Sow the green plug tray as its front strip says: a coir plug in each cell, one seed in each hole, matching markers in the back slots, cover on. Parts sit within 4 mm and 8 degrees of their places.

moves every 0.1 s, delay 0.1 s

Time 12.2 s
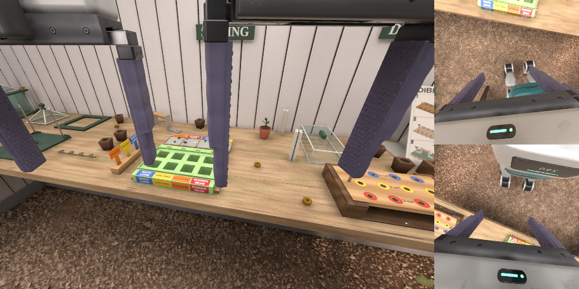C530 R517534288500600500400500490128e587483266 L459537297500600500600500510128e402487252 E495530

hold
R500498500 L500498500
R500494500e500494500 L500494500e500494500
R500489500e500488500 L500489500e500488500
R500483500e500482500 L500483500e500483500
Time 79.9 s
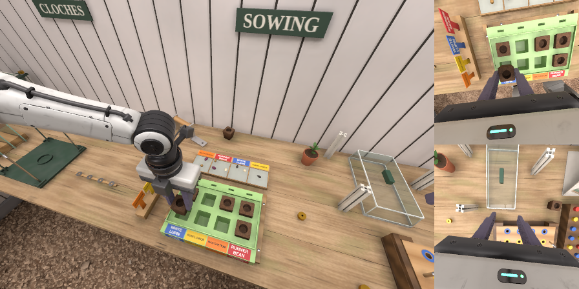C546 R644605297507598518591501459064e634545210 L473621306500600500596500473043e404525294 E500546

R562500493502502498503e499504497
R562500493503502498500e500500500
R561500494503502498503e501499505
R560502494502502498500e502499511
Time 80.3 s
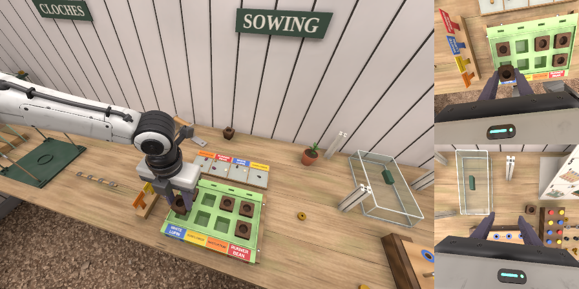C546 R668605294509597521590501457070e634546209 L473621306500600500596500473043e404525294 E500546

R557507495502502498500e503498516
R546520497502501498500e503497516
R532533498501501498500e502500515
R517540500e501499510
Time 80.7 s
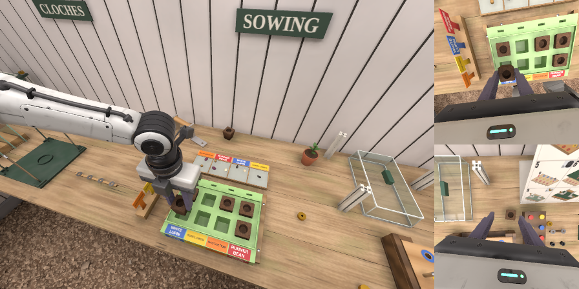C546 R691614291511597524589501454070e636545217 L473621306500600500596500473043e404525294 E500546

R506540502e500499508
R501533501
R500520501501500499500
R500510500
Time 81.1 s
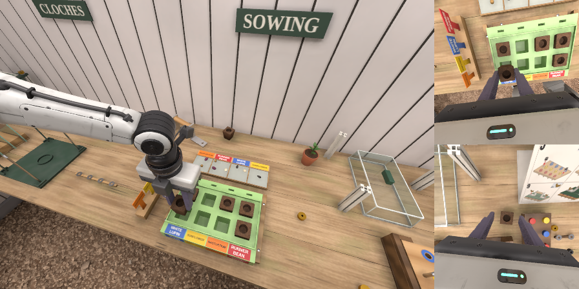C546 R693627291512596524589500454070e636545220 L473621306500600500596500473043e404525294 E500546

hold
hold
hold
hold
R500504499500499500497 L500504500
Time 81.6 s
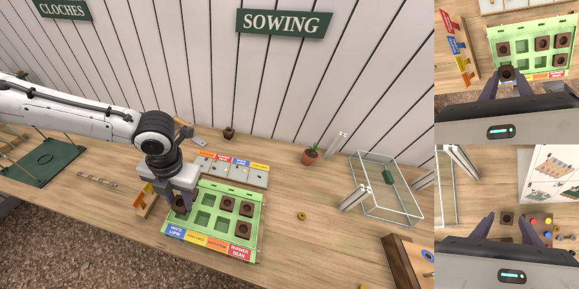C546 R693628291513596524589500454070e636545221 L473621306500600500596500473043e404525294 E500546

R500509498500498500494 L499509500
R500514498500497500500 L499517500
R500517499 L499523500
R500514499500499500500 L500524500
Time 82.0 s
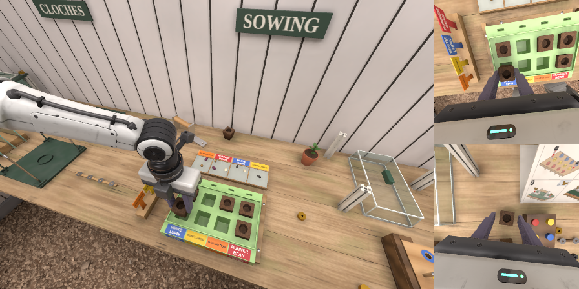C546 R693634291512596525590500457064e636545222 L472628306500600500596500473043e405529296 E500546

R500509499 L500521500
R500504500 L500513500
L500506501501500500500
hold
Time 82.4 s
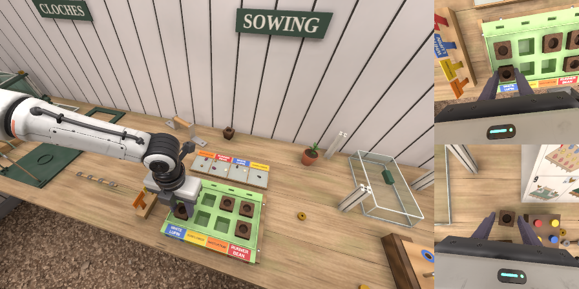C546 R693636290512596525591500458064e636545223 L472635306500600500596500473043e406533297 E500546

hold
R500500500
R500500500500500500475 L500500500500500500510
L500500500500500500505
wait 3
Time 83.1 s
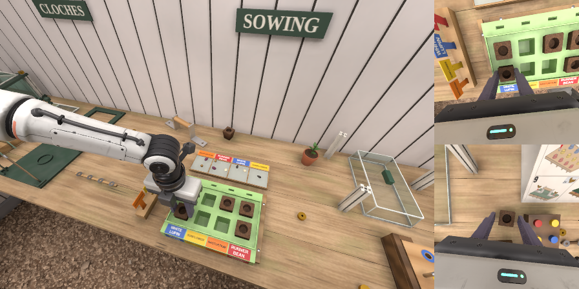C546 R693636290512596525591500458052e636545223 L472635306500600500596500473050e406533297 E500546

hold
hold
R500500500500500500495
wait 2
L500494500
L500488500
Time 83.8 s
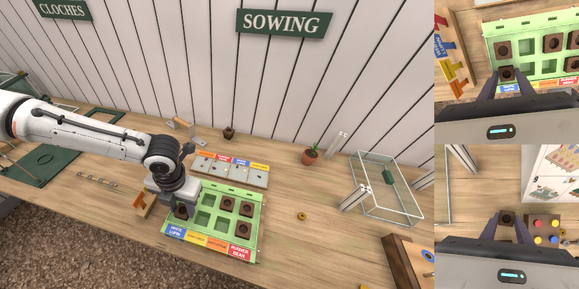C546 R693636290512596525591500458043e636545223 L472634306500600500596500473048e406532297 E500546

L500490500
hold
hold
L500500500500500500479
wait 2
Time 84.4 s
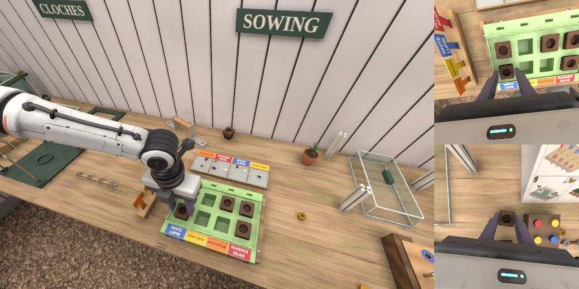C546 R693636290512596525591500458043e636545223 L472631306500600500596500473048e405531296 E500546

hold
hold
hold
hold
L500502500
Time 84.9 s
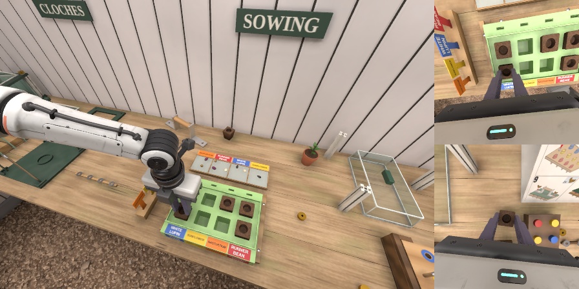C546 R693636290512596525591500458043e636545223 L472631306500600500596500473027e405531296 E500546

L500505500
L500509500
L500511500
L500513500
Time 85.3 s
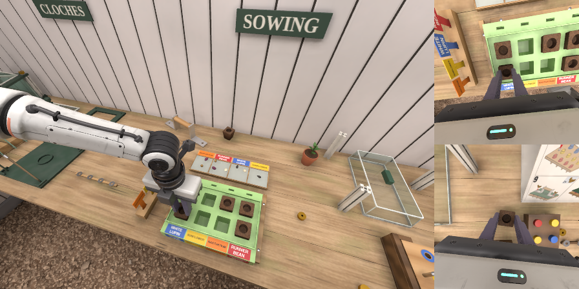C546 R693637291512596525591500458043e636545224 L472633306500600501596500473028e405532297 E500546

L500514500499500500500
L499513500
hold
hold
